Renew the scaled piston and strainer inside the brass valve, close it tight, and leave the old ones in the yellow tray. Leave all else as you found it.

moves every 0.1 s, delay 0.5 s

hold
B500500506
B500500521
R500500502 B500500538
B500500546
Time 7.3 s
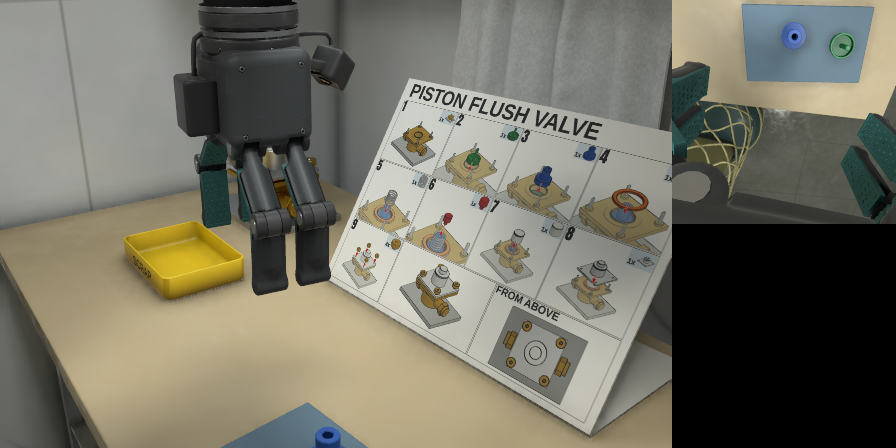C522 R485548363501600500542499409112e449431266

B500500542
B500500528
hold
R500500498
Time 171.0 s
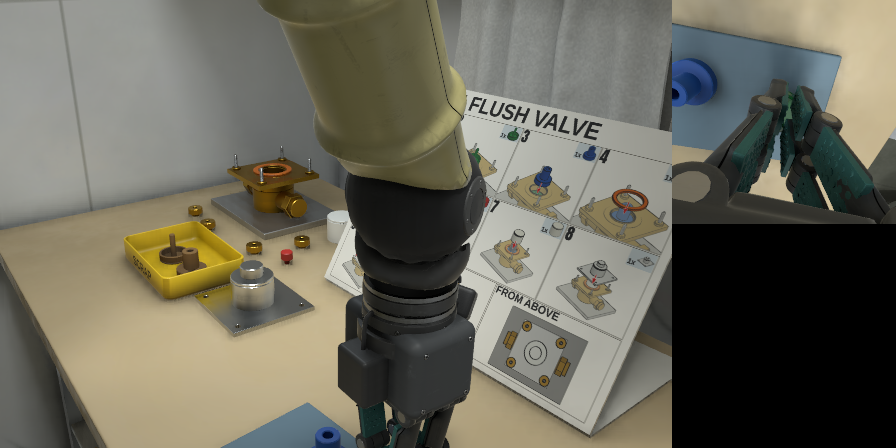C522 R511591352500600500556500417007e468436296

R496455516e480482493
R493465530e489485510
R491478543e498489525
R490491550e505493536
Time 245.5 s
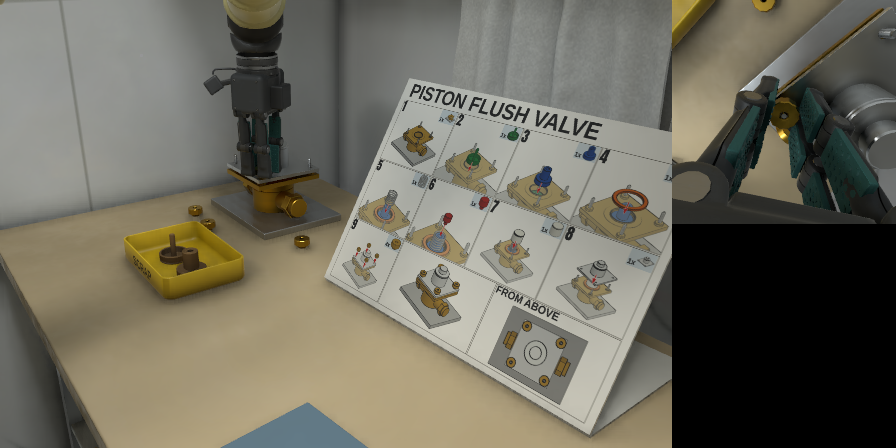C522 R470578513500600500547500588021e473484399

R500500501499554500500e488486507
R500500500499554500500
R499500501500554500500e486485508
R499500501500554500500
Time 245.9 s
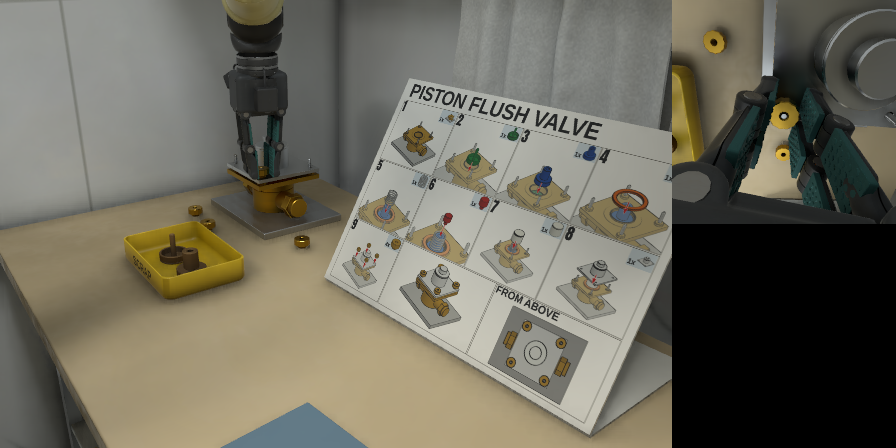C522 R470578513500600500596500528021e469478401

R499500501500554500500e483485511
R500500500499554500500
R500500500499555500500e481485511
R499500500499554499500
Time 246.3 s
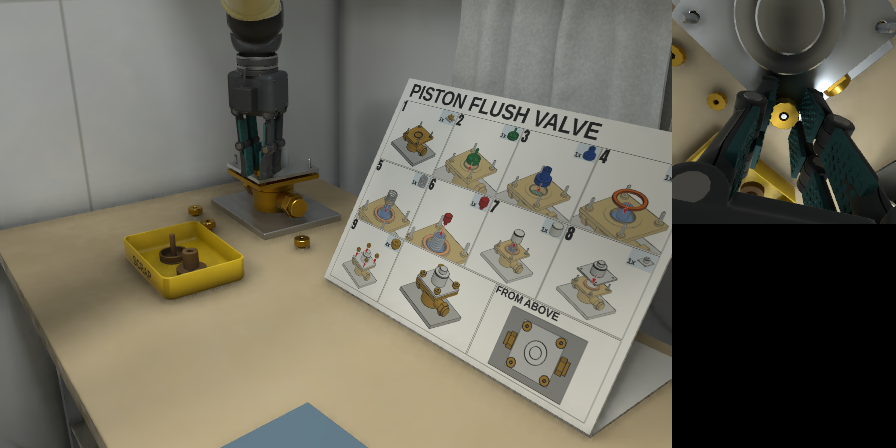C522 R470578513500600500586500448021e464471405

R499500501499539499500e484490509
R499500501500517500500
R500500500500504500500
hold
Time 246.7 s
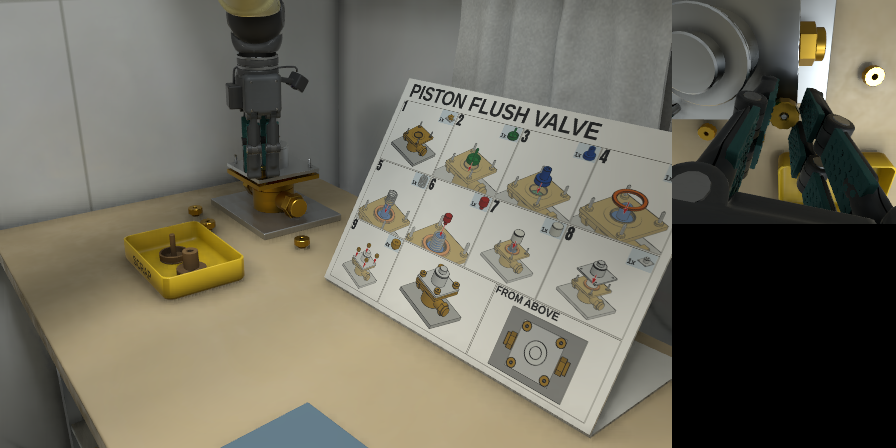C522 R470578513499600500519500402021e457464408

R500500500500500500509
R500500500500498500500
R499500500500495500500
R499500500500481500500
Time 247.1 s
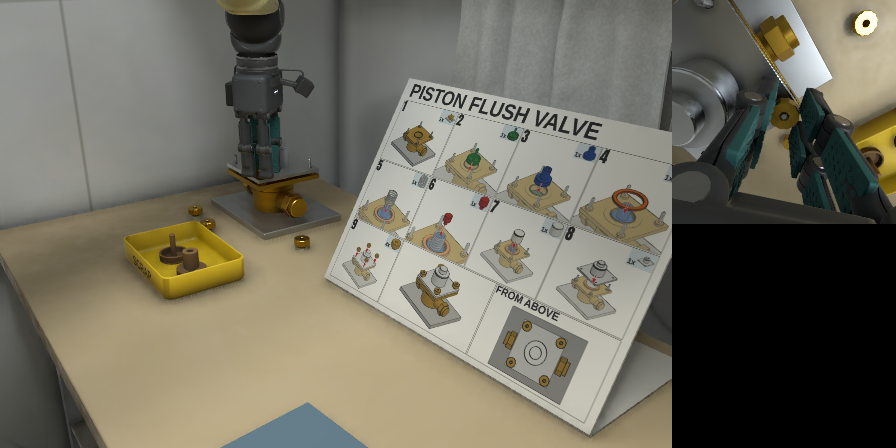C522 R470578513500600500473500404021e451460412

R500500500500461500500
R500500500500449500500e520515489
R501499500500447500500
R500500500500447500500
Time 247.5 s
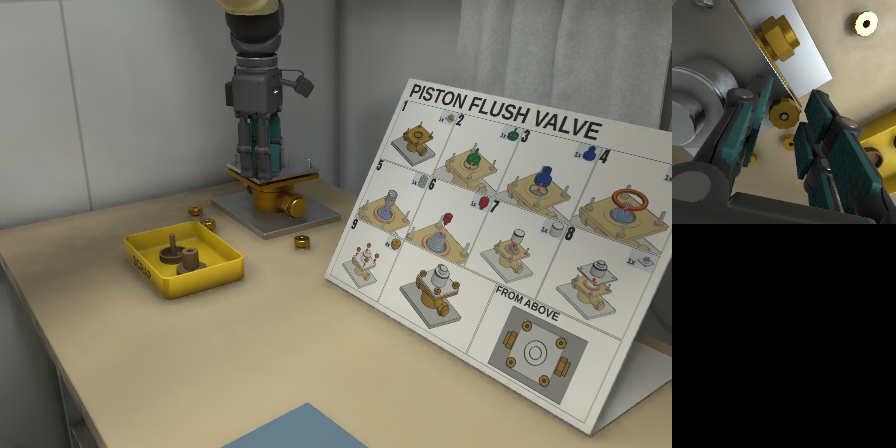C522 R470578513500600500475500403030e451460412

R499499500501446500500e518516490
R499500500501446500500
R501500499500447500500e515517491
R500500500500447500500
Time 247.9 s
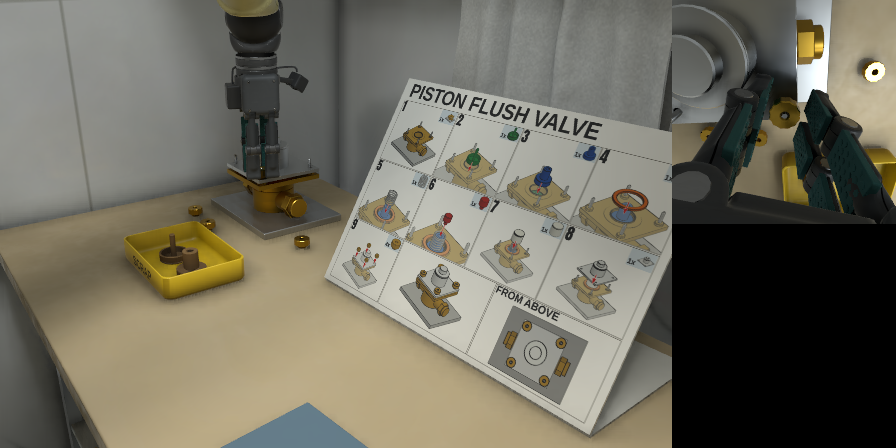C522 R470578513500600500534500406030e456464409

R500500501500447500500e512516493
R499500500500447500500
R500500500500448500500e510515495
R500500500500449500500
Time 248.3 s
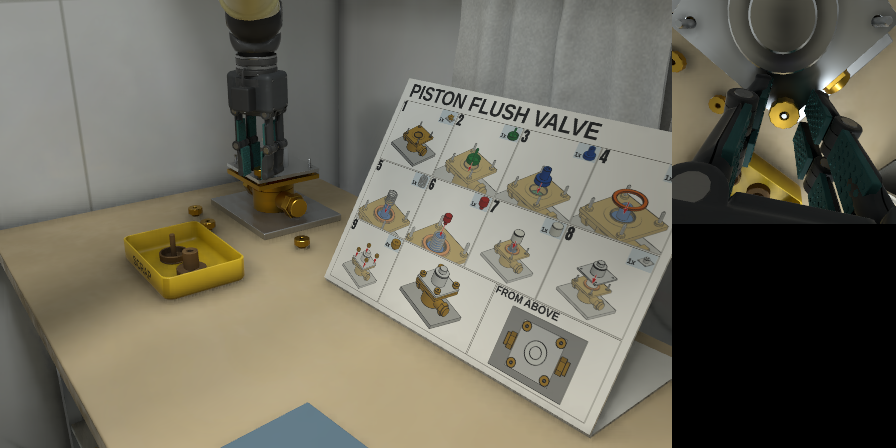C522 R470578513501600500592500462030e464470404

R500500500501449500500e509514495
R499500500501449500500
R500500500500449500500e507514496
R500500500500449500500
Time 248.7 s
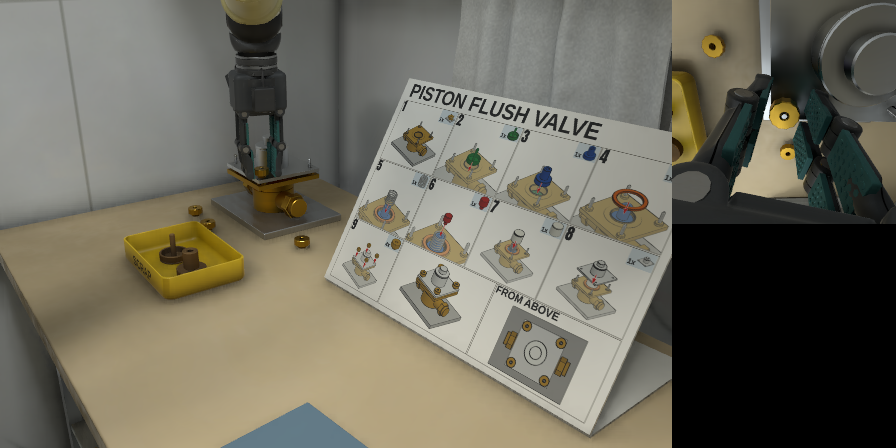C522 R470578513501600500591500541030e469477401

R500501500500449500500e506512496
R499500500500449500500
R500500500500449500500e505512497
R500499500501450500500
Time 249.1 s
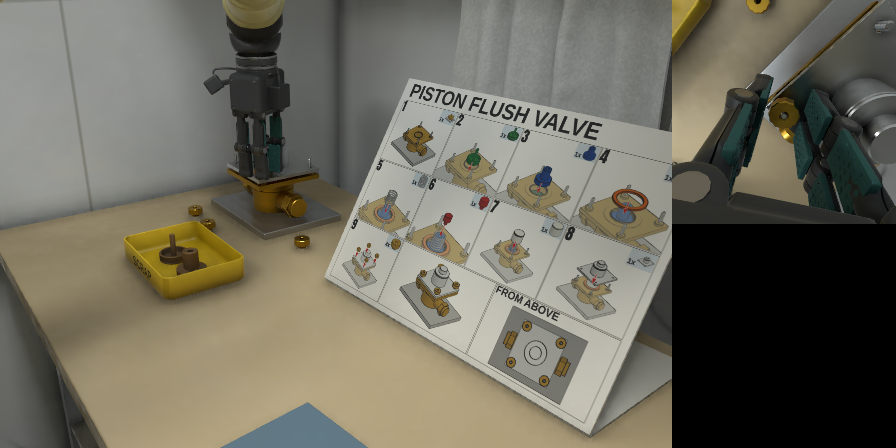C522 R470578513501600500535500594030e473483399

R500500500500450500500e504510497
R499500500500449500500e504513499
R499500501500448500500e508526495
R500500500500451500500e510537494
